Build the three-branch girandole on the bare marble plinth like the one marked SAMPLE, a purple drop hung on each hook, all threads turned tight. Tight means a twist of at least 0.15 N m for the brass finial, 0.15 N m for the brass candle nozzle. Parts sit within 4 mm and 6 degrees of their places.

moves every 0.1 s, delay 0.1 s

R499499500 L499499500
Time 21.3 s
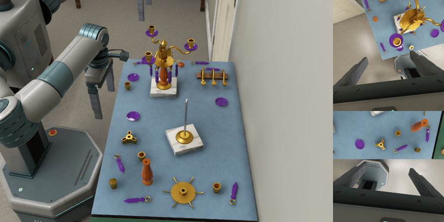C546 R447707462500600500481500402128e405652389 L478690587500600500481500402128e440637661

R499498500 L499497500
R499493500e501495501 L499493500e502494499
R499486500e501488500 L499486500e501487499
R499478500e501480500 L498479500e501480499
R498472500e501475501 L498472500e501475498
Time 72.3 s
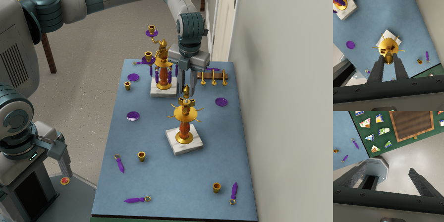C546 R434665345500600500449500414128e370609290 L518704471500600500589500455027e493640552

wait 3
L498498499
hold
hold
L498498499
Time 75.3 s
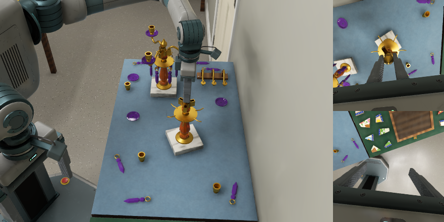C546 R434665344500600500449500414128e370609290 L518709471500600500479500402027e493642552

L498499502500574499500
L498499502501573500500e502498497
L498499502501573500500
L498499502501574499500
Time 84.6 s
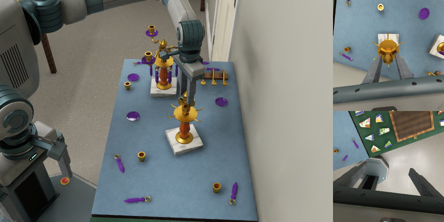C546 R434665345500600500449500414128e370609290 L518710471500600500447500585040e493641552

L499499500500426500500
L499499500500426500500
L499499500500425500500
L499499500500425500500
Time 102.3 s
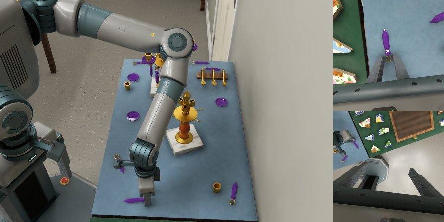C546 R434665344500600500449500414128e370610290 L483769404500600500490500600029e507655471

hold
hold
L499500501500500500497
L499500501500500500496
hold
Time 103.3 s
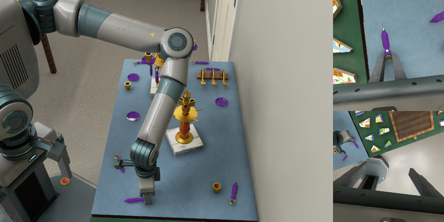C546 R434665344500600500449500414128e370610290 L483769405500600500490500600021e507655471

L500498501499500500496
L500490501499500500509
L500479501
L499463500500500500500e504475502
L500452502500499500500e505466505
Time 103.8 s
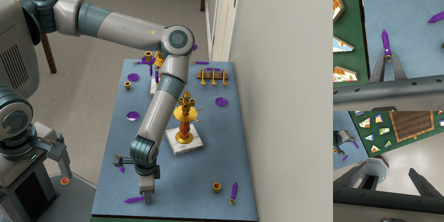C546 R434665344500600500449500414128e370610290 L483766405500600499490501600021e507653472

L501448505501494500500
L504449512501488500500
L511452525501477500500
L519454539500467501500
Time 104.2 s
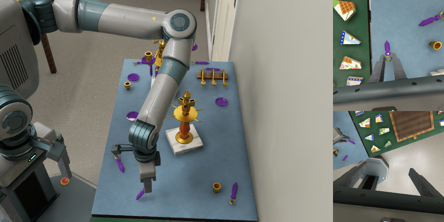C546 R433665344500600500449500414128e370610290 L484749406500600500482500598021e509642475

L528461551500459501500
L535468559500454501500e500482570
L539476562500451500500e496485571
L542480562500450500500e492488569
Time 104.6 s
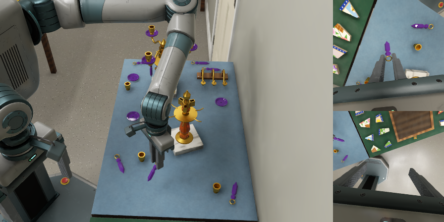C546 R434665344500600500449500414128e370610290 L494737422500600500440500580021e510634495

L542481560501452500500e489492567
L541481557501456500500e487493559
L535481550501465500500e487493549
L528484540500474500500e488493539
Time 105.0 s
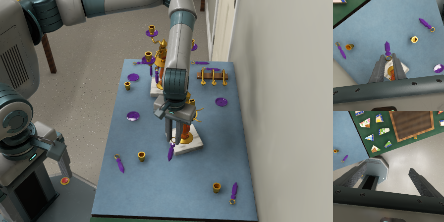C546 R434665344500600500449500414128e370610290 L508731442500600500407500538021e507630518

L517489526500484500500
hold
hold
hold
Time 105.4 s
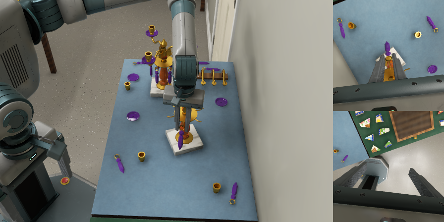C546 R434665345500600500449500414128e370610290 L514727450500600499402500520021e504628529

hold
hold
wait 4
L499500501
L499502504
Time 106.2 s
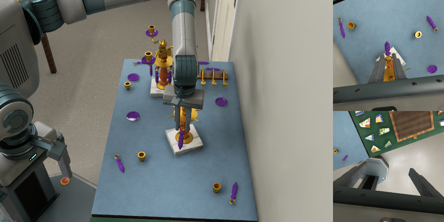C546 R434665344500600500449500414128e370610290 L514727450500600500402500520021e504628529

L500503508
L500505512
L501505513
L501506513
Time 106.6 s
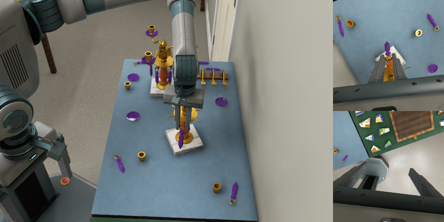C546 R434665344500600500449500414128e370610290 L514729453500600500402500520021e503629531

L501505511
L501504508
L500502504
hold
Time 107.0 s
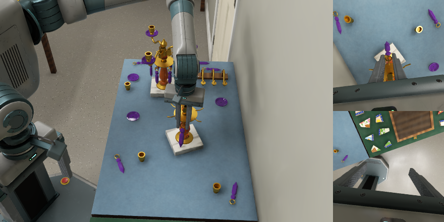C546 R434665345500600500449500414128e370610290 L515731456500600500402500520021e502630534

hold
hold
L499499500500500499511
hold
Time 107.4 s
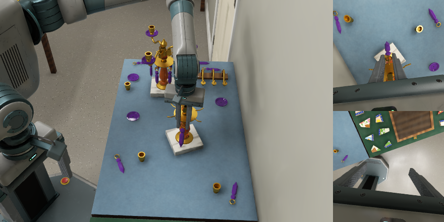C546 R434665344500600500449500414128e370610290 L515731456500600500402500520021e502631534

hold
hold
L499494501
L499485501
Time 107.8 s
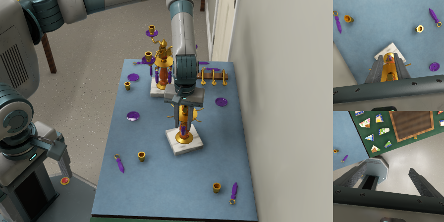C546 R434665344500600500449500414128e370610290 L515731456500600500402500520032e502631534

L501478497
L505475492
L513480481500501500500
L523486467500502499500e513492463
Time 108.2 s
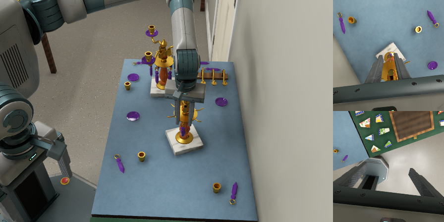C546 R434665345500600500449500414128e370610290 L516725455500600500402501520032e502628534

L533497454500502498500e517496449
L540508447500503498500e518502440
L543519444500503497500
L544526444499503497500
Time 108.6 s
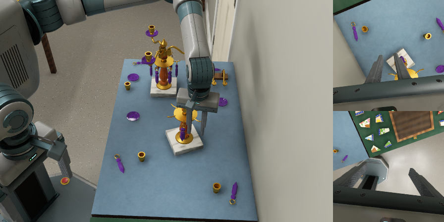C546 R434665344500600500449500414128e370610290 L527724440501600500403501522032e506627521

L543530444499503497500
L543531444498503497500e508528432
L542532444499503496500e503531428
L542535444499503496500e497534428
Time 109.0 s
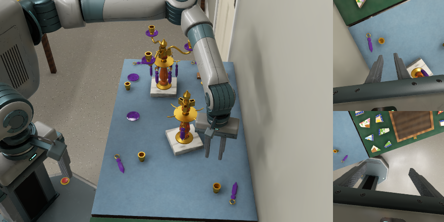C546 R434665344500600500449500414128e370610290 L541734422503600499403503526032e510634499

L539540448499503496500e492541429
L535547456499502496500e488548430
L527550467499502497500e483548442
L518548480499501497500e484544455
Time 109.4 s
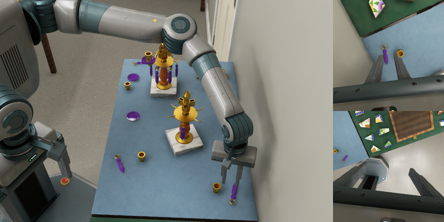C546 R434665344500600500449500414128e370610290 L554748405506600499404506529032e509646476

L510536491
L504522498
hold
hold
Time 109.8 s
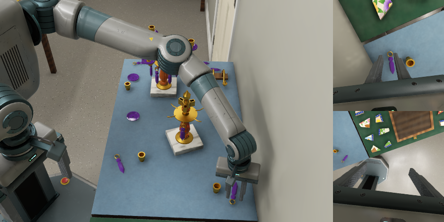C546 R434665344500600500449500414128e370610290 L558759401508600498405508529032e505657465

hold
hold
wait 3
L499498502
hold
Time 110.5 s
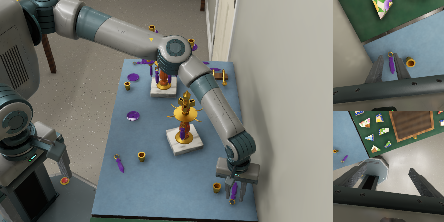C546 R434665344500600500449500414128e370610290 L558760401508600498405509529032e504657465

hold
hold
L498511502499501500497
L497522502
L496528502
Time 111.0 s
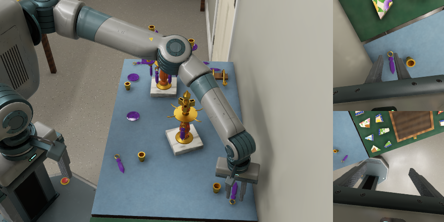C546 R434665344500600500449500414128e370610290 L558760401508600498405509530032e504658465

L498524501
L498514501
L499506501
hold
